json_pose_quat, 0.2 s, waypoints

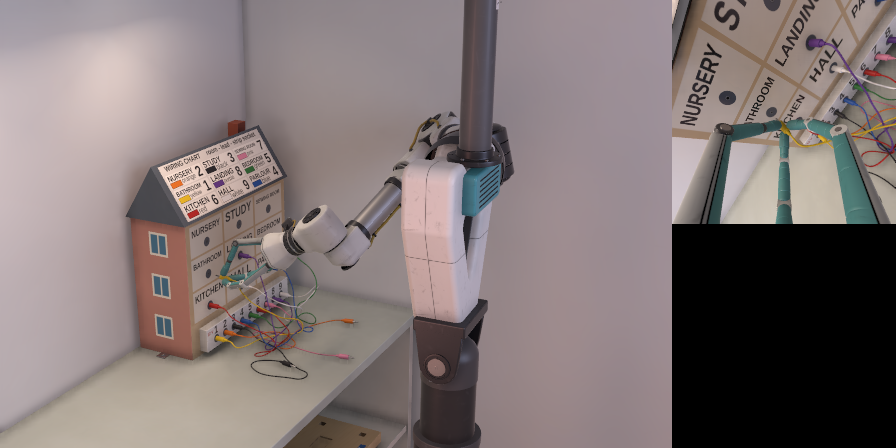R 617 -264 187, 84 -3 -54, -54 2 -84, 8, tips 0 -11 198, 9 6 199, -8 5 199. Base. Camera -472 1439 1011, 41 -85 -33, -90 -43 -1
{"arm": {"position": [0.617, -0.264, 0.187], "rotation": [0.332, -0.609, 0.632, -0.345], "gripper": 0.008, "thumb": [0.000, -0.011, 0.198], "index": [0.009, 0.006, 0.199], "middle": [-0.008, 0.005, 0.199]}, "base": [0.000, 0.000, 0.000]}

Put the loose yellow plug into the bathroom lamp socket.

{"arm": {"position": [0.625, -0.265, 0.189], "rotation": [0.306, -0.623, 0.646, -0.318], "gripper": 0.010, "thumb": [0.000, -0.002, 0.195], "index": [-0.015, -0.002, 0.189], "middle": [0.015, -0.003, 0.189]}, "base": [0.000, 0.001, 0.000]}
